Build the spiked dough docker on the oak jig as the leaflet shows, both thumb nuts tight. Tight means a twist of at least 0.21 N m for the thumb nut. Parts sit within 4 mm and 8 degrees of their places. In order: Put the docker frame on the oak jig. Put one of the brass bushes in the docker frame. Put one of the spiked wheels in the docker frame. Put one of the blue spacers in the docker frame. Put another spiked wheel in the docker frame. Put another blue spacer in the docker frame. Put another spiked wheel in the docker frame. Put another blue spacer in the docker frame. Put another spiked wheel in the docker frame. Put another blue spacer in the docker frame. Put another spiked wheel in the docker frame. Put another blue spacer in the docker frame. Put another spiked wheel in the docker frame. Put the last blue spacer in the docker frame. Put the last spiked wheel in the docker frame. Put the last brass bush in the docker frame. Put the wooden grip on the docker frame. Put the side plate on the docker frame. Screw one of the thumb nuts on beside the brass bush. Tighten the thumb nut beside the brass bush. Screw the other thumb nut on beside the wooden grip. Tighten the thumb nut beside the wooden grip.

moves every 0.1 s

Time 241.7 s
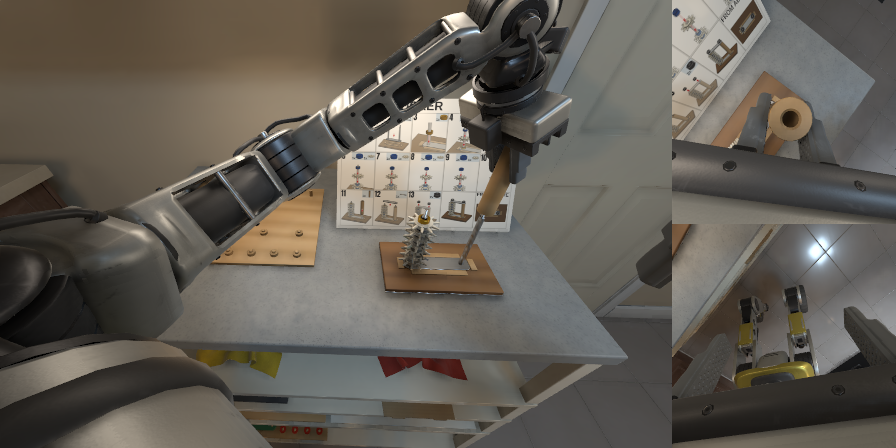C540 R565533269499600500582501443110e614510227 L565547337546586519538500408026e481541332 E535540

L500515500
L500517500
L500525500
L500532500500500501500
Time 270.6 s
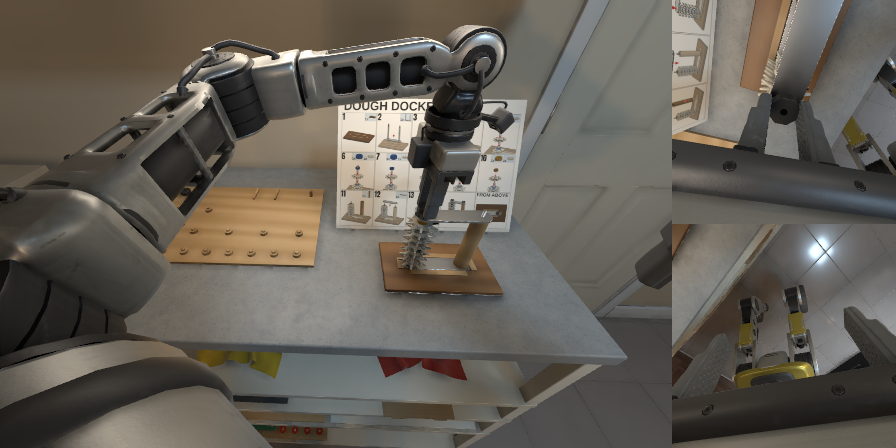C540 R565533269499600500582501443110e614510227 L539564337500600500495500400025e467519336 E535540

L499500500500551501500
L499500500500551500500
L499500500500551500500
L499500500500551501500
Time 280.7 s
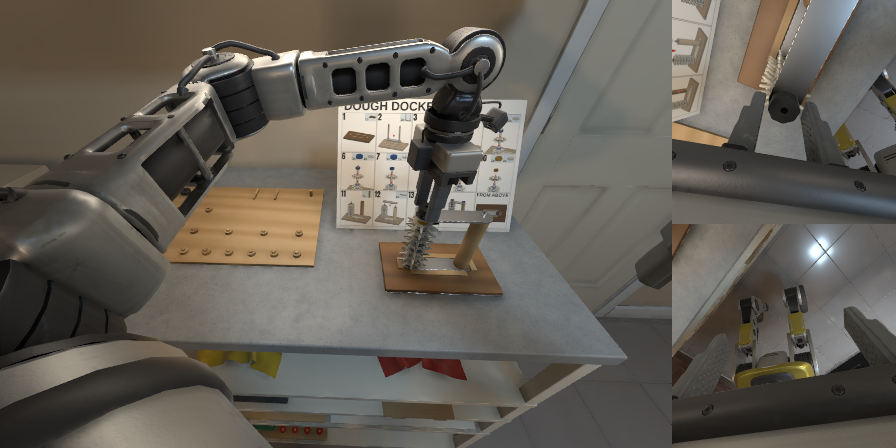C540 R565533269500600500582501443110e614510227 L538565337500600500525500403036e467519336 E535540

L500500500500449500500
L500500500500449500500
L500500500500449500500
L500500500500449500500
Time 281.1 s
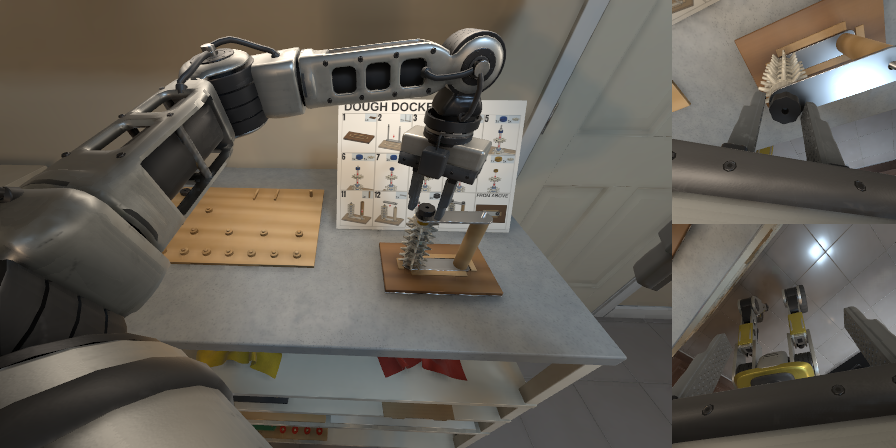C540 R565533269500600500582501443110e614510227 L538565337500600500586500449036e467518336 E535540

L500500500500449500500e500495499
L500500500500449500500
L500500500500450500500
L500500500500450500500
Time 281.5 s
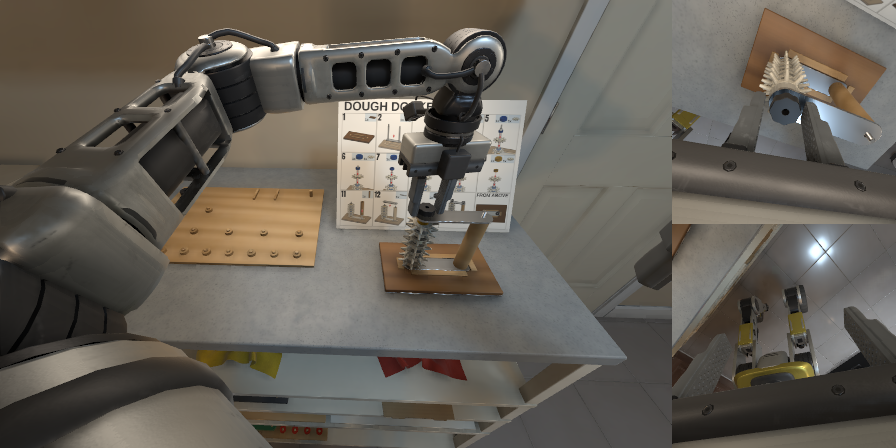C540 R565533269499600500582501443110e614510227 L538565337500600500597500524036e466516335 E535540

L500500500500449500500
L500500500500462500500
L500500500500484500500
hold
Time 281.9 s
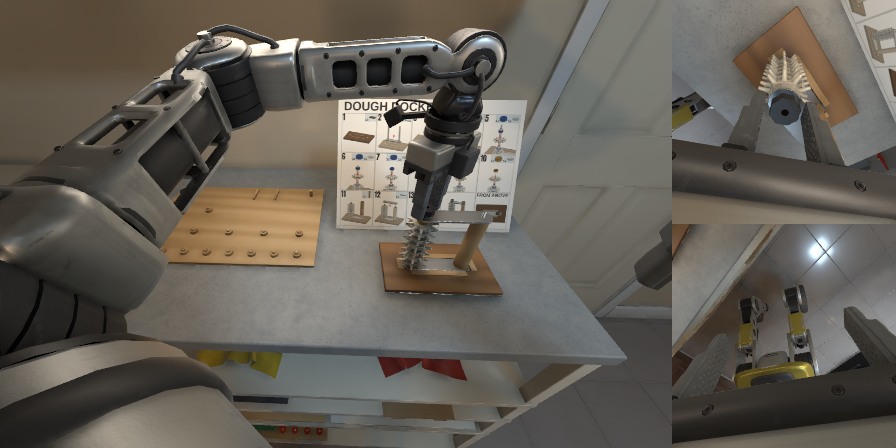C540 R565533269500600500582501443110e614510227 L538565337500600500578500563036e466515335 E535540

L500500500500500500500
hold
L500500500500500500481
hold
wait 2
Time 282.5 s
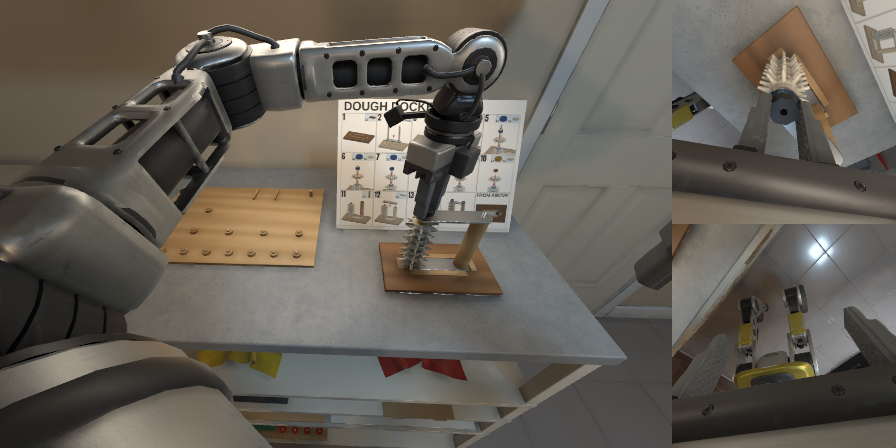C540 R565533269499600500582501443110e614510227 L538565337500600500577500563025e467515335 E535540

hold
L500500500500514500500e499497499
L500500500500535500500
L500500500500547500500
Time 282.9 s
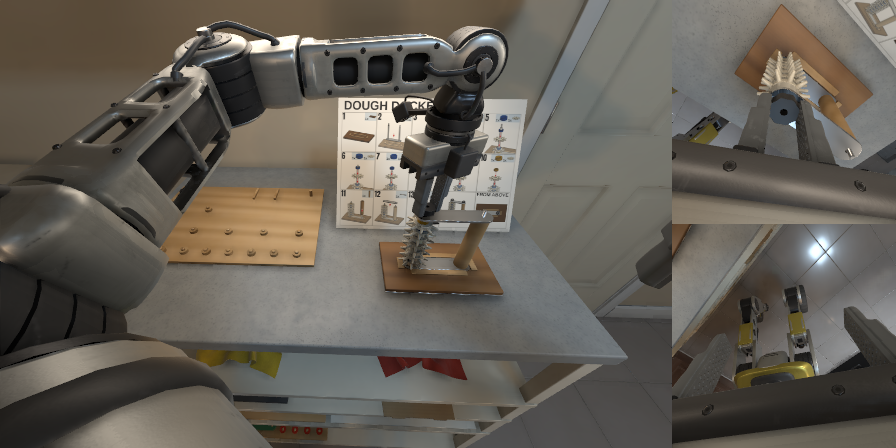C540 R565533269499600500582501443110e614510227 L539564338500600500594500533025e467515335 E535540

L499500500500550500500
L499500500500551500500
L499500499500551500500
L499500499500551500500
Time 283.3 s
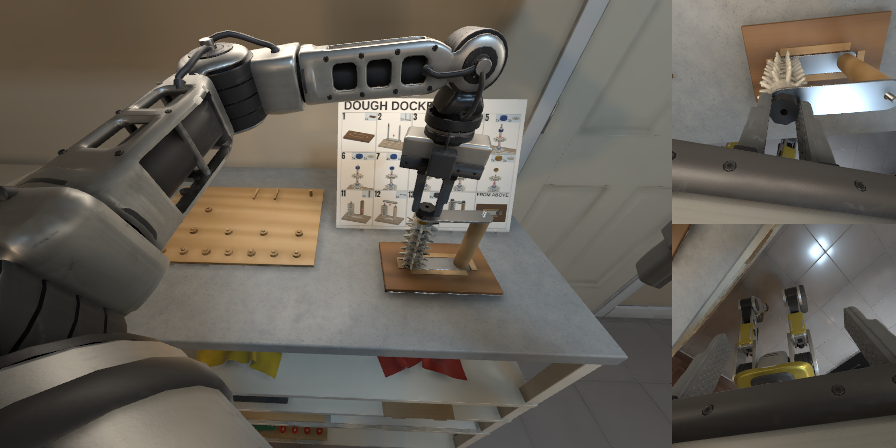C540 R565533269499600500582501443110e614510227 L538564337500600501594500466025e467517335 E535540

L499500500500551500500
L499500500499551500500
L499500500499551501500
L500500500500551501500
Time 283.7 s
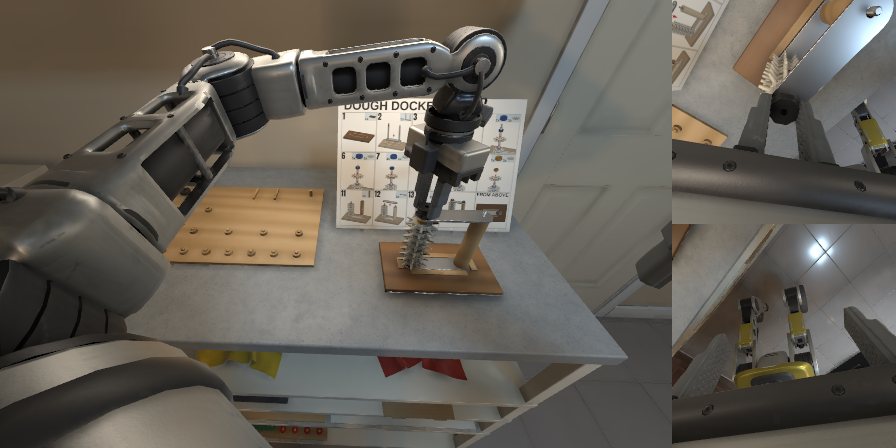C540 R565533269499600500582501443110e614510227 L539565337500600500533500406025e467519336 E535540

L499500499500551501500
L499500500500551500500e499499500
L499500500500551500500
L499500500500551501500
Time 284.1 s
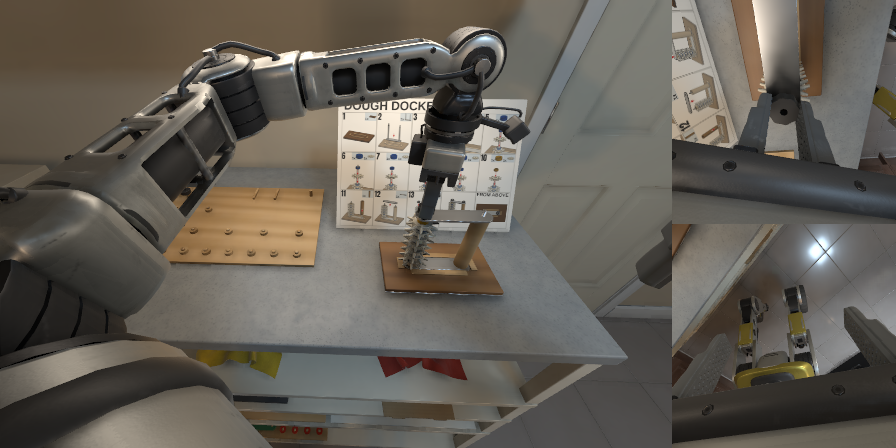C540 R565533269499600500582501443110e614510227 L539565337500600500457500410025e467519336 E535540

L499500500500551501500
L499500500500551500500
L499500500500551500500
L499500500500551501500
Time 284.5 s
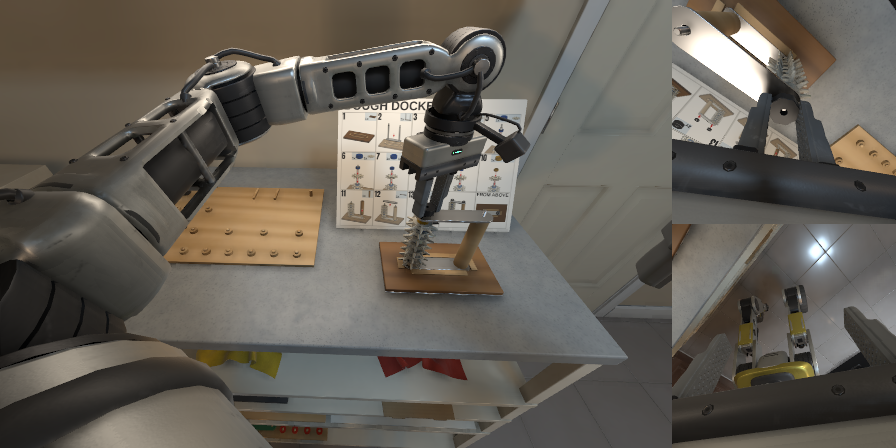C540 R565533269499600500582501443110e614510227 L539565337501600500406500467025e467521336 E535540

L499500500500551501500
L499500500500551500500
L499500500500551500500
L499500500500551500500
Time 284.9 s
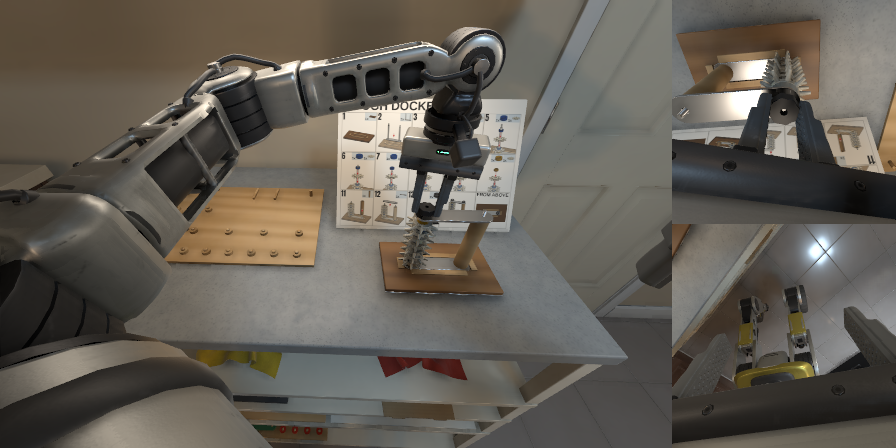C540 R565533269499600500582501443110e614510227 L538565337501600500406501534025e467522336 E535540

L500500500501551501500
L500500500501538501500e501499500
L499500500500516500500
L499500500500503500500
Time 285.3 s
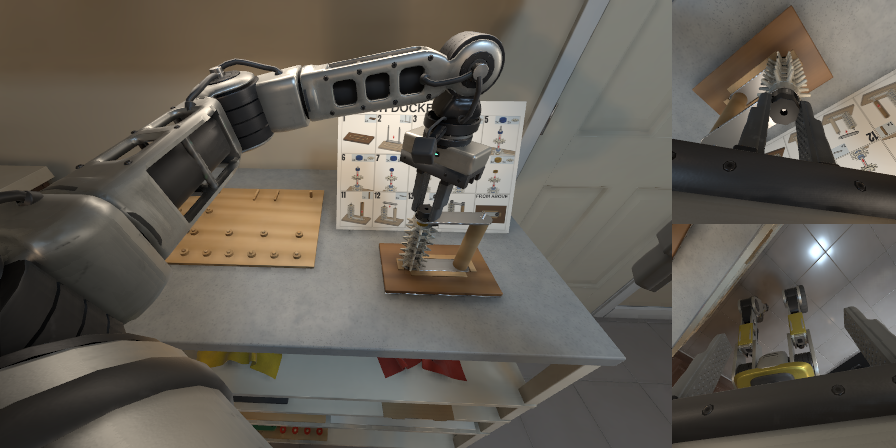C540 R565534269499600500582501443110e614510227 L538566337500600500437500577025e467524336 E535540

hold
L500500500500500500515
L500500500500500500511
hold
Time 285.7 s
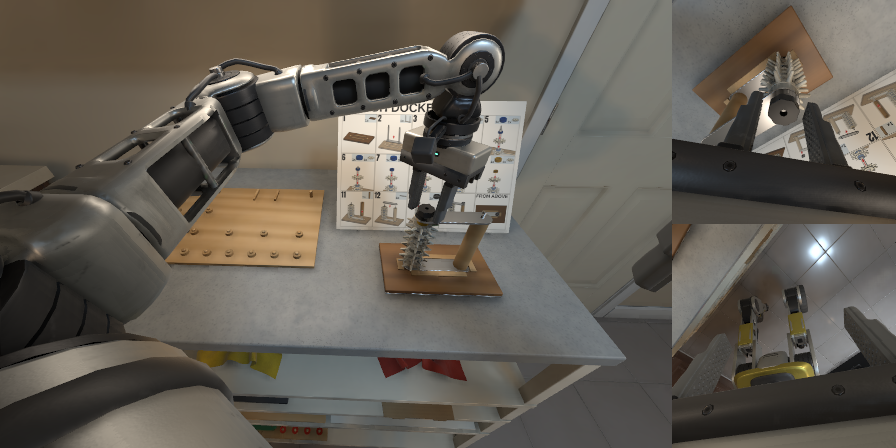C540 R565534269500600500582501443110e614510226 L538566337500600500437500577036e467524336 E535540

L500500500500487500500
L500500500500465500500
L500500500500452500500
L500500500500450500500
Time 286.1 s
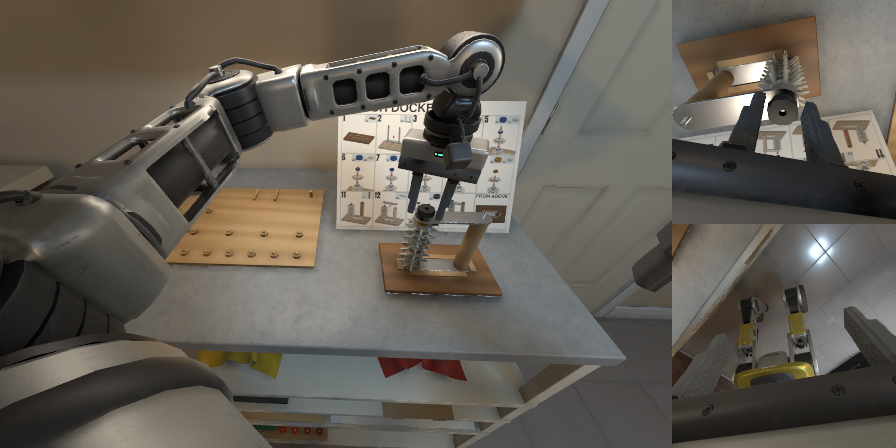C540 R565534269499600500582501443110e614510226 L538566337500600500406500534036e467523336 E535540

L500500500500449500500e499494499
L500500500500449500500
L500499500500449500500
L500499500500449500500
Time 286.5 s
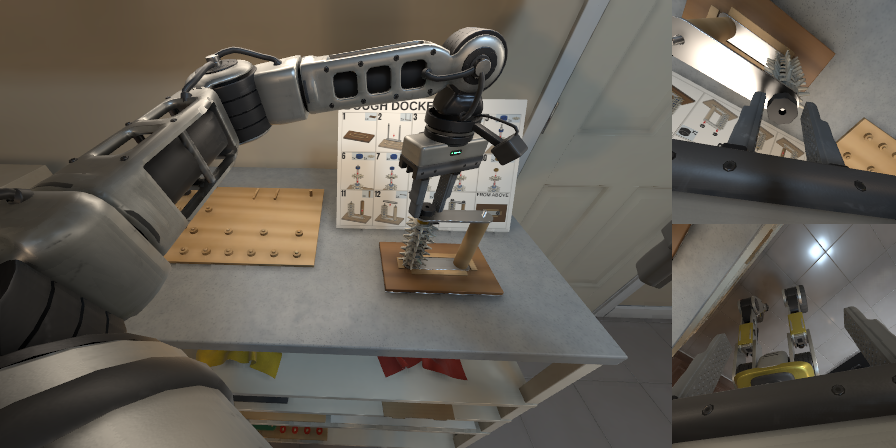C540 R565533269499600500582501443110e614510227 L538565337500600500410500457036e467521336 E535540

L500500500500449499500
L500500500500449499500
L500500500500449500500
L500500500500449500500
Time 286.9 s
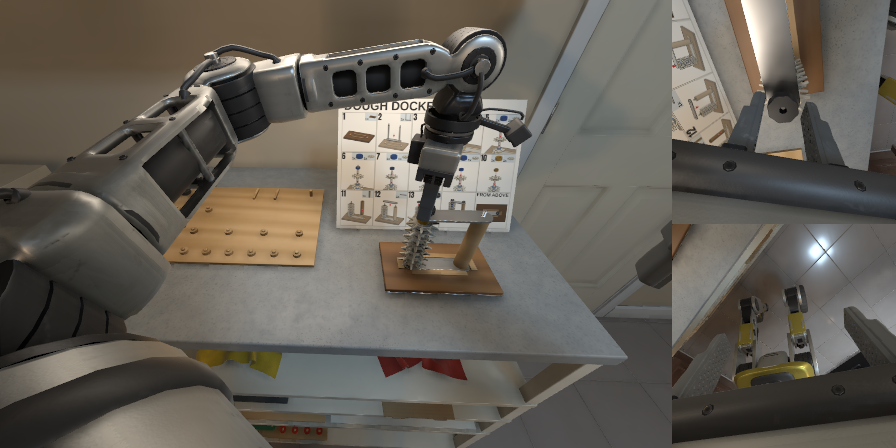C540 R565533269500600500582501443110e614510227 L538565337500600500467500406036e467520336 E535540

L500500500500449500500
L500500500500449500500
L500500500500449500500e499494499
L500500500500449500500
